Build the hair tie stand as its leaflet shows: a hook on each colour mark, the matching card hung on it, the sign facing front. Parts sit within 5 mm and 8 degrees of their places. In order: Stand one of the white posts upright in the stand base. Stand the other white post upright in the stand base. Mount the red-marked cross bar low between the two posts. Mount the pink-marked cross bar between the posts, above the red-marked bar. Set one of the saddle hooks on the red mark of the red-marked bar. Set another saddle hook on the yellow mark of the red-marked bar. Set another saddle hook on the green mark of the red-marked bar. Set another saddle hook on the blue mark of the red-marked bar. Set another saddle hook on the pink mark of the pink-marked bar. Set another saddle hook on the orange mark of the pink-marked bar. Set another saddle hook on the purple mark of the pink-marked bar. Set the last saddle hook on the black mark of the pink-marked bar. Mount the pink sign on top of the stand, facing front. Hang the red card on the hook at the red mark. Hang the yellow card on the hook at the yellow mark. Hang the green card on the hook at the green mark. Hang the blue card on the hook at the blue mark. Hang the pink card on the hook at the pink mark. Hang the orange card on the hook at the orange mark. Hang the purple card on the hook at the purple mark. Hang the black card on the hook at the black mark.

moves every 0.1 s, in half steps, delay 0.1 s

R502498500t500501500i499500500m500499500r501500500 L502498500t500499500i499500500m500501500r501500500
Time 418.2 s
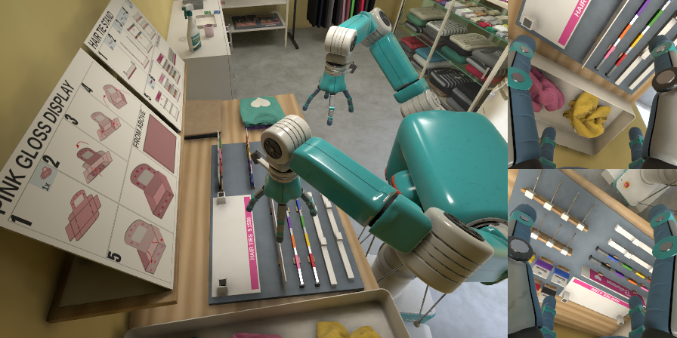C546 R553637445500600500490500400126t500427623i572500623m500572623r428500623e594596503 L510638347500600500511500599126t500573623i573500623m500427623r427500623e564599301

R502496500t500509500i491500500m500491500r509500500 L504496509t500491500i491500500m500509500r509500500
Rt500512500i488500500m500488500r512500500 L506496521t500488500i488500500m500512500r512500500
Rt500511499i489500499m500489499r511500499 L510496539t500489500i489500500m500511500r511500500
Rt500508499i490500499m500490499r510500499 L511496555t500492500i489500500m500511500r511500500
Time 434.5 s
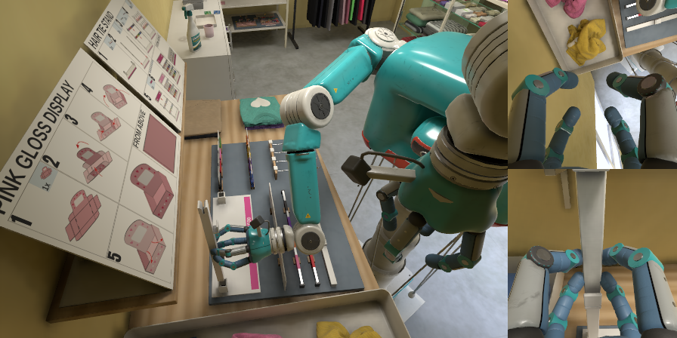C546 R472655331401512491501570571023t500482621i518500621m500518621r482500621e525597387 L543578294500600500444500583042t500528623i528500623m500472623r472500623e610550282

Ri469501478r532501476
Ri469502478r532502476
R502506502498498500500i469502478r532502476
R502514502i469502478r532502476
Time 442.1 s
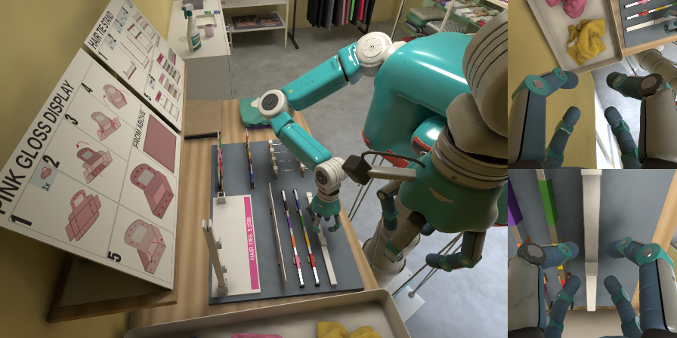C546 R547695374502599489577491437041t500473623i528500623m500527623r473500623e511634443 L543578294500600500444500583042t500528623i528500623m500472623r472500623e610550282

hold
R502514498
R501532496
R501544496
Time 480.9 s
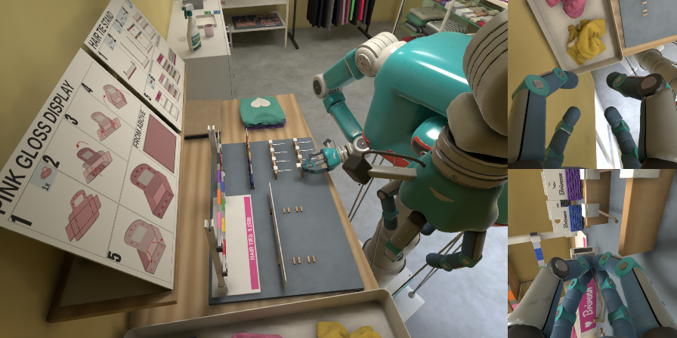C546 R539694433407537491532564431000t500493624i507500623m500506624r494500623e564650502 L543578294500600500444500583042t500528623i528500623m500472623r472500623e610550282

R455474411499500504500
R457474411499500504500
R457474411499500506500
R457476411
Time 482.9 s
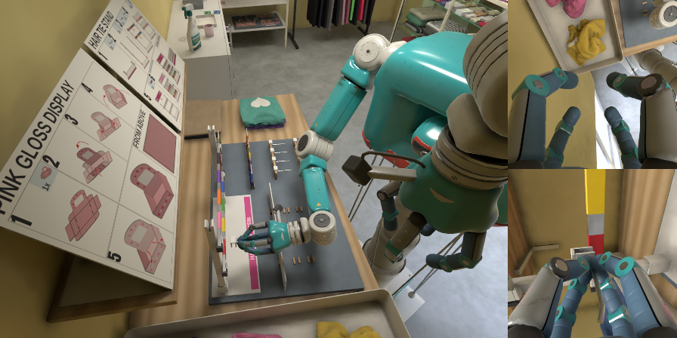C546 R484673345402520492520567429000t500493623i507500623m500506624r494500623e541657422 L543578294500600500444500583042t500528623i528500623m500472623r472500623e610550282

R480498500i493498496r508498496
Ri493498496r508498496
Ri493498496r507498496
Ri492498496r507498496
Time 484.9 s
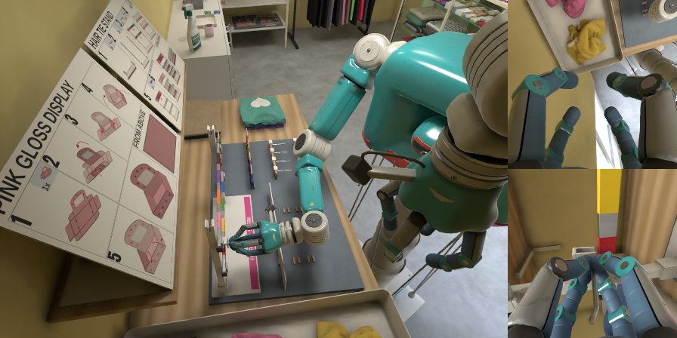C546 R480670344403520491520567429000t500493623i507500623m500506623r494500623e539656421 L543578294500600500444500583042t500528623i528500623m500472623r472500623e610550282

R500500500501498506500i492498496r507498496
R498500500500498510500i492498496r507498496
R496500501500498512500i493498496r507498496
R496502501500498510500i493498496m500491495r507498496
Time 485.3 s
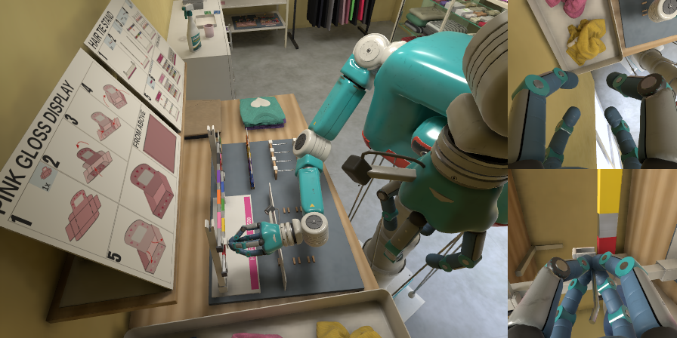C546 R480671344402517491518568429000t500493623i507500623m500506624r494500623e539656421 L543578294500600500444500583042t500528623i528500623m500472623r472500623e610550282

R498502500500498510500i493498496r507498496
R498504500500498508500i493498496r507498496
R500508500499500506500i493498496r507498496
R500508500i493498496r507498496
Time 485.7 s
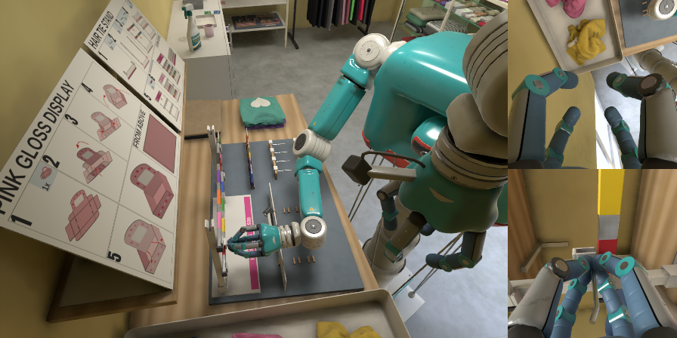C546 R479672344401509489514569429000t500493623i507500623m500506624r494500623e539656421 L543578294500600500444500583042t500528623i528500623m500472623r472500623e610550282

Ri493498496r507498496
Ri493498496r507498496
Ri493498496r507498496
Ri493498496r507498496
R500502502i493498496r507498496
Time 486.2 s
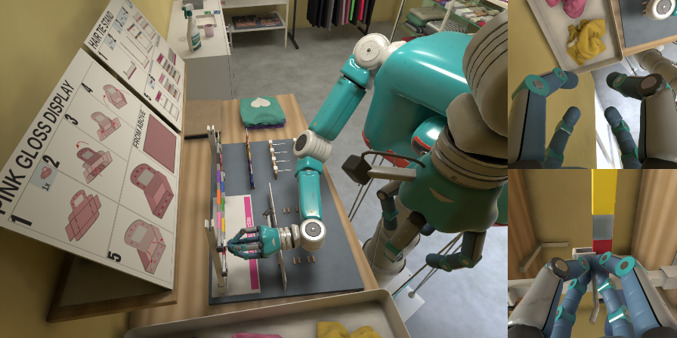C546 R479673344401508489513569429000t500493623i507500622m500506624r494500623e539656420 L543578294500600500444500583042t500528623i528500623m500472623r472500623e610550282

R500510502502500498500i493498497r507498497
R502516502t500508495i493498497r507498497
R502518502i493498496r507498496
R502514502i493498496r507498496
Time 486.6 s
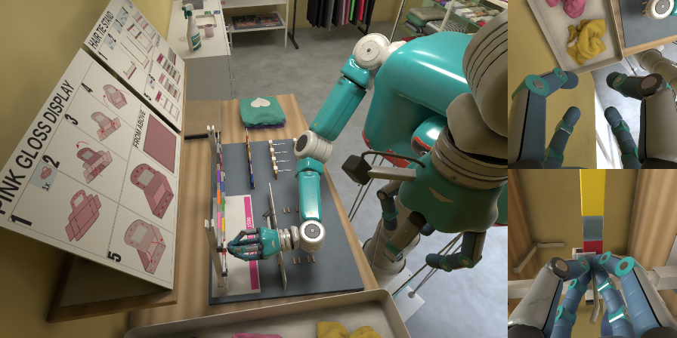C546 R479676344401509490514570430000t500494623i507500623m500506624r494500623e540656420 L543578294500600500444500583042t500528623i528500623m500472623r472500623e610550282

Ri493498496r507498496
Ri493498497r507498496
Ri493498497r507498496
Ri493498497r507498497
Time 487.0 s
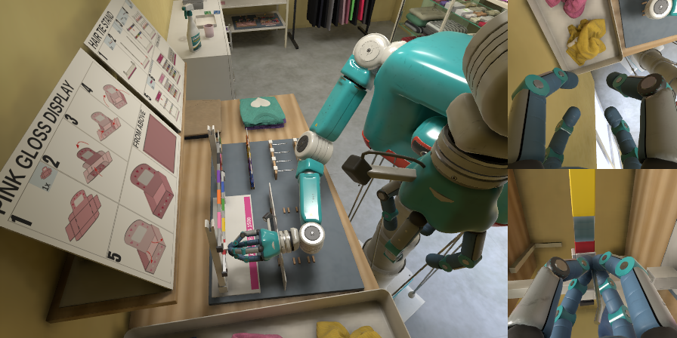C546 R479678344401509490514570430000t500493623i507500623m500506624r494500623e540656419 L543578294500600500444500583042t500528623i528500623m500472623r472500623e610550282

Rt500504498i496499498m500495498r504499498
Rt500501500i500500499m500499500r501500500
Rt500499500i502500500m500501500r499500500
Rt500497500i503500500m500503500r497500500
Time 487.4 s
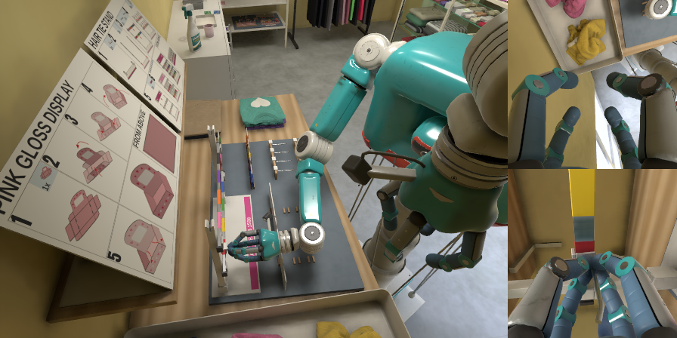C546 R479678344401509490514570430001t500492624i508500623m500507624r493500624e540656419 L543578294500600500444500583042t500528623i528500623m500472623r472500623e610550282

Rt500496499i504500499m500504499r496500499
R500496500t500492499i508500500m500509499r492500499
Ri506500501
Rt500496500i504500501
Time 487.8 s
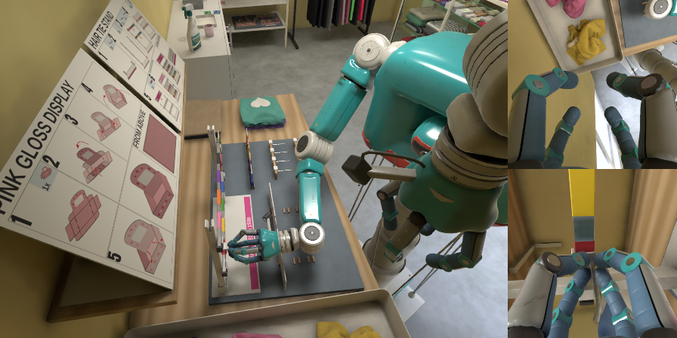C546 R479678344401509490514570430013t500486623i513500623m500512623r488500623e540656419 L543578294500600500444500583042t500528623i528500623m500472623r472500623e610550282

Rm500502500
hold
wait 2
R523494503
R546490507e507512515
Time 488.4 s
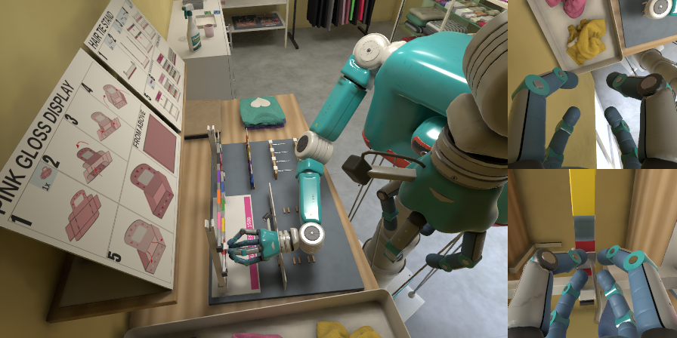C546 R479678344401509490514570430019t500484623i516500623m500516623r484500623e540656419 L543578294500600500444500583042t500528623i528500623m500472623r472500623e610550282

R568486511
R579484516
R581488536500500498500
R574496562501500496500
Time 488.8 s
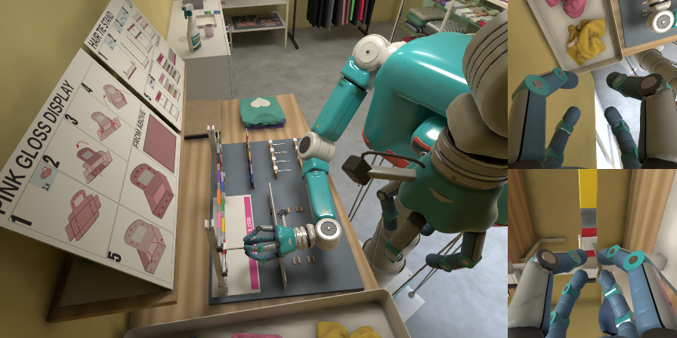C546 R492676346401510489514570430019t500484623i516500623m500516623r484500623e544660423 L543578294500600500444500583042t500528623i528500623m500472623r472500623e610550282

R564504583501500494500
R556508593501500494500
R550510596501502494500
R550508596501502494500e518510588
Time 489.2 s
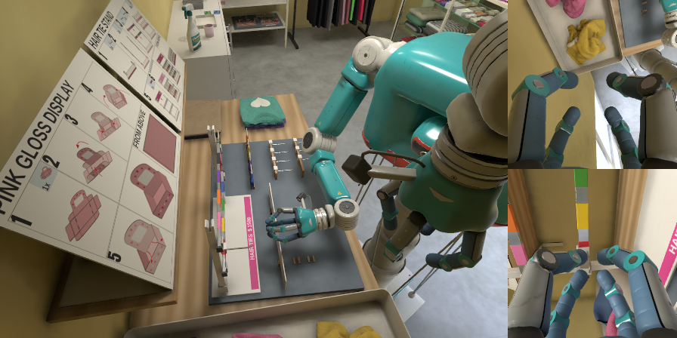C546 R506677362402515489518569430019t500484623i516500623m500516623r484500623e549666439 L543578294500600500444500583042t500528623i528500623m500472623r472500623e610550282

R549508598501500494500
R547508599501500494500e538504594
R547508599501502494500e555502597
R547508599501502494500
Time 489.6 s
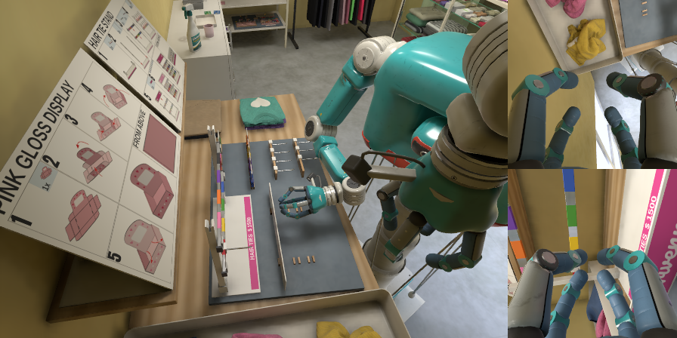C546 R516679383403520489522568430019t500484623i516500623m500516623r484500623e555668460 L543578294500600500444500583042t500528623i528500623m500472623r472500623e610550282

R545508599501500494500
R543510599501500494500
R543510599499502494500
R543510599499502494500
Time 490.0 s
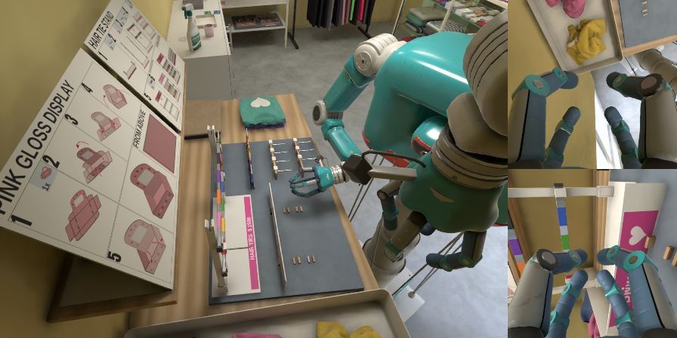C546 R526681405404525489525568431019t500484623i516500623m500516623r484500623e563664481 L543578294500600500444500583042t500528623i528500623m500472623r472500623e610550282

R543512601501500494500e518448586
R543514601501500494500e513442581
R541514600501502494500e515438572
R542516597501502494500e516436566
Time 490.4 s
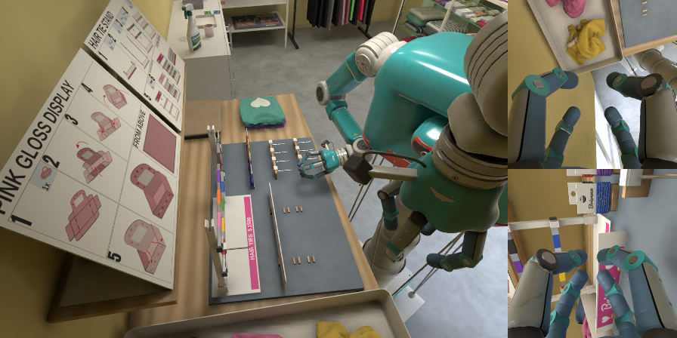C546 R536685427405530490529566431019t500484623i516500623m500516623r484500623e568652500 L543578294500600500444500583042t500528623i528500623m500472623r472500623e610550282

R544518597501500494500e514436558
R542522597501500494500e510438551
R538532588501500494500
R533540573501500494500
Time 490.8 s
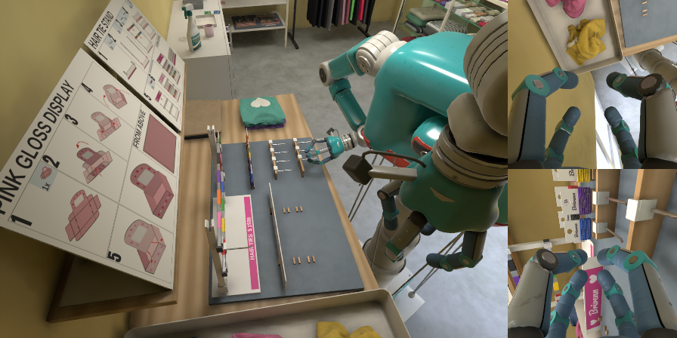C546 R545689448407535490532565431019t500484623i516500623m500516623r484500623e570638513 L543578294500600500444500583042t500528623i528500623m500472623r472500623e610550282

R521542545
R510538518
R503522504
R500506500
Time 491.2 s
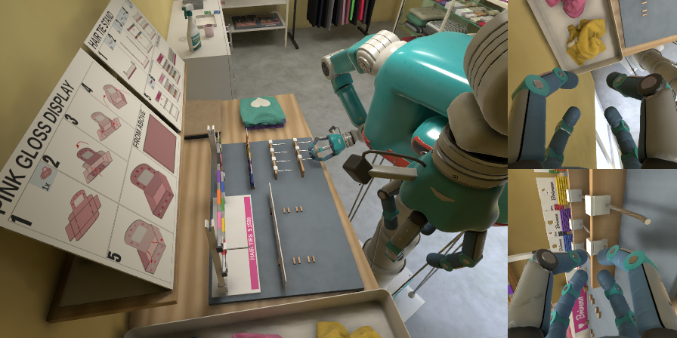C546 R550698458408538490534564431019t500484623i516500623m500516623r484500623e573635516 L543578294500600500444500583042t500528623i528500623m500472623r472500623e610550282

hold
hold
R487512498502502500500t500501500i498500499m500499500r501500500
R475524497i500500499r500500501
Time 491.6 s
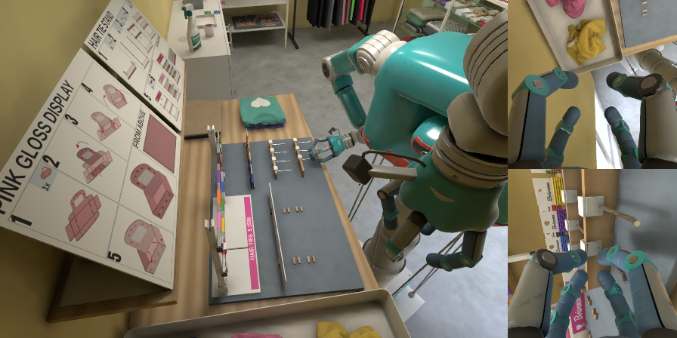C546 R549700458408538491534564431019t500484623i516500623m500516623r484500623e573636516 L543578294500600500444500583042t500528623i528500623m500472623r472500623e610550282

R471526496i501500500
R475520497i501500500
R485512499500502498500
hold
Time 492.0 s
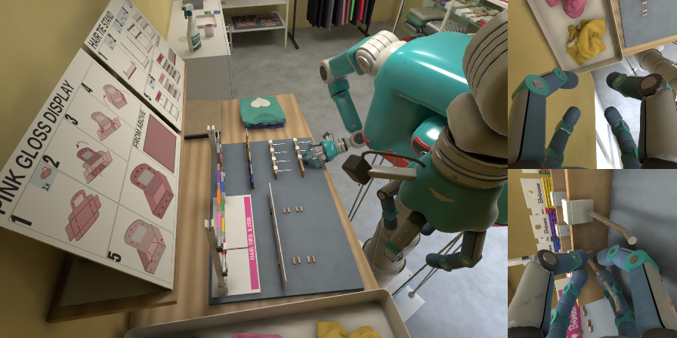C546 R544705458408538492533565431017t500485623i516500623m500515623r484500624e571638513 L543578294500600500444500583042t500528623i528500623m500472623r472500623e610550282

R500498500r500500499
hold
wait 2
Rt500505500i496500500m500495500r504500500
hold
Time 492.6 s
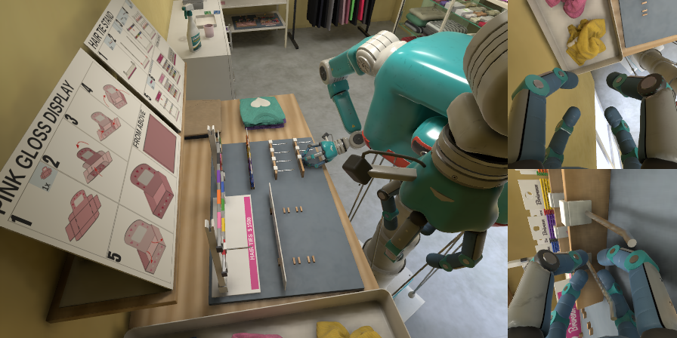C546 R543706458408539492533564431017t500485623i516500623m500515623r484500623e571639513 L543578294500600500444500583042t500528623i528500623m500472623r472500623e610550282

Rt500505500i496500500m500495500r504500500
Rt500505500i495500500m500495500r505500500
Rt500505500m500495500
Rt500505500i495500500m500494500r505500500
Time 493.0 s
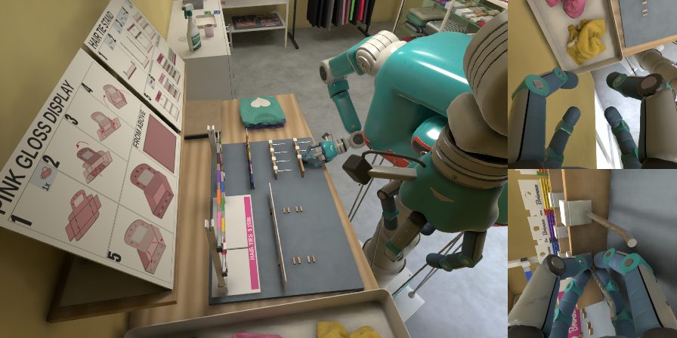C546 R543706458408539492533564431004t500492623i511500623m500509624r489500623e571639513 L543578294500600500444500583042t500528623i528500623m500472623r472500623e610550282

Rt500505500i495500500m500494500r505500500
Rt500500499i494500500m500499499r501500500
Rt500503499i496500499m500495498r502500499
Rt500507496i493500495m500490494r507500495
